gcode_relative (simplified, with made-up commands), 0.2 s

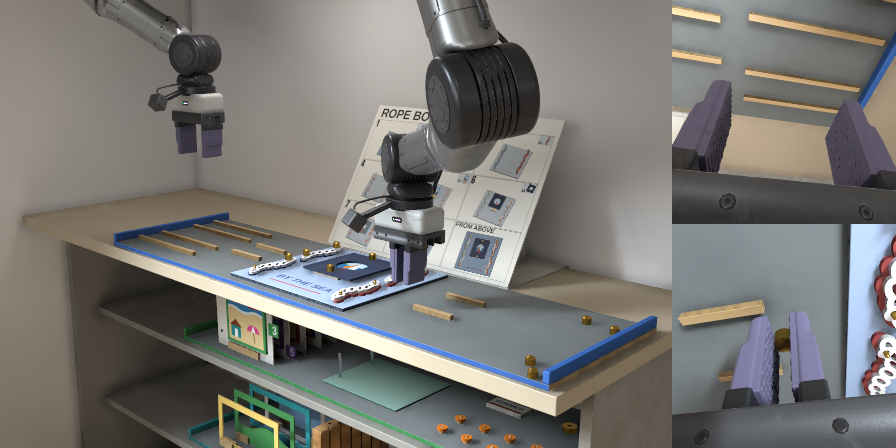R 164 -175 60, 0 0 -100, -2 100 0, 12. L 151 339 197, 0 0 -100, -2 100 0, 67. Base. Camera -747 -977 415, 67 71 -22, 72 -69 0

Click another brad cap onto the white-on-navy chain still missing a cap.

T1 G91 G1 X-12.1 Y54.2 Z-0.9 A0.0 B0.0 C0.0 S0.0
